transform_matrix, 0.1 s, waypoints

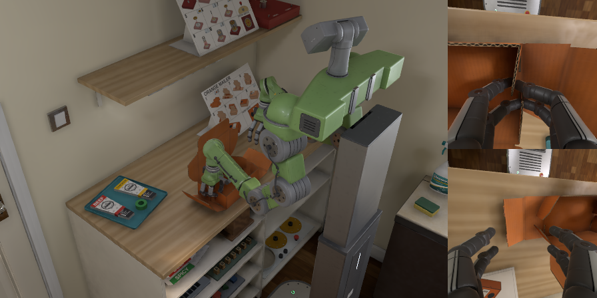R 481 -239 146, -1 22 -98, -6 97 22, 89, tips 18 -52 147, 18 53 147, -18 53 147, -18 -52 147. L 458 122 45, 7 -1 -100, -6 100 -1, 0, tips 18 -7 137, 18 -20 147, -18 -6 140, -18 7 139. Base. Camera -558 1215 1357, 53 -61 -58, -76 -65 0
right matrix: -0.998 -0.059 -0.013 0.481 -0.061 0.973 0.221 -0.239 -0.001 0.222 -0.975 0.146; gripper: 0.089; thumb: 0.018 -0.052 0.147; index: 0.018 0.053 0.147; middle: -0.018 0.053 0.147; ring: -0.018 -0.052 0.147
left matrix: -0.996 -0.061 0.069 0.458 -0.062 0.998 -0.006 0.122 -0.068 -0.010 -0.998 0.045; gripper: 0.000; thumb: 0.018 -0.007 0.137; index: 0.018 -0.020 0.147; middle: -0.018 -0.006 0.140; ring: -0.018 0.007 0.139
base: 0.000 0.000 0.000

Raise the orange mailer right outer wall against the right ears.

right matrix: -0.998 -0.058 -0.016 0.480 -0.061 0.971 0.231 -0.239 0.002 0.231 -0.973 0.121; gripper: 0.090; thumb: 0.018 -0.053 0.147
left matrix: -0.996 -0.065 0.066 0.456 -0.065 0.998 0.003 0.124 -0.066 -0.001 -0.998 0.034; thumb: 0.018 -0.021 0.126; index: 0.018 -0.004 0.143; middle: -0.018 0.004 0.136; ring: -0.018 -0.002 0.135
